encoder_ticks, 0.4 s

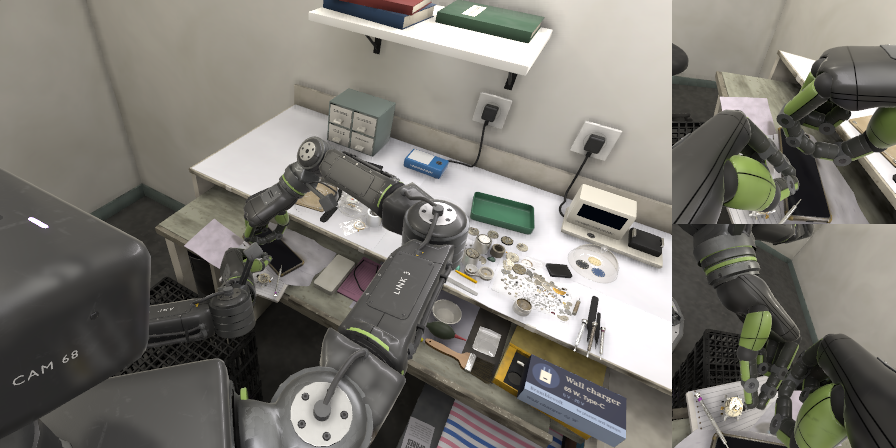R joints 95 48 -99 76 135 -73 -84, 511 -215 930, 5 9 -99, -19 98 8, 0, tips 18 39 106, 19 50 107, 7 44 66, -10 42 59, -21 40 53. L joints 59 -8 -87 88 -8 -87 154, 498 -212 899, 55 -67 -50, -77 -64 0, 0, tips 15 -40 124, 17 -51 125, 6 -44 69, -10 -41 61, -21 -40 55. Torso joints 369. Camera -110 -171 1544, 71 -23 -67, -25 -97 7
3126,2599,917,2911,3584,1219,1098,0,18,39,106,19,50,107,7,44,66,-10,42,59,-21,40,53,2716,1951,1055,3047,1961,1058,3797,0,15,-40,124,17,-51,125,6,-44,69,-10,-41,61,-21,-40,55,369

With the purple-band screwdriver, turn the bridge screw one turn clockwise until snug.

3146,2632,903,2970,3559,1283,1198,4,18,33,106,18,60,108,7,43,73,-10,41,66,-22,39,59,2726,2031,1062,3216,1975,969,3780,12,16,-28,124,15,-67,125,6,-44,74,-10,-41,64,-21,-38,59,370
